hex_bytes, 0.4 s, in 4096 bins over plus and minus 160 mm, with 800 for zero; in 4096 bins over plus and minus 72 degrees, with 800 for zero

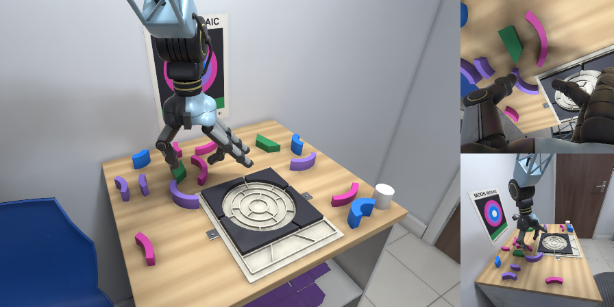R -86 384 556, 1 100 0, 100 -1 2, 67, tips 0 -52 176, 30 121 160, 0 38 166, -30 124 158. Base. Camera 470, 0 55 84, 100 1 0

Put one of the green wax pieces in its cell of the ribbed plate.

8C17537FD809806762AFE80089874D8008008008007D47C3800800800800800800
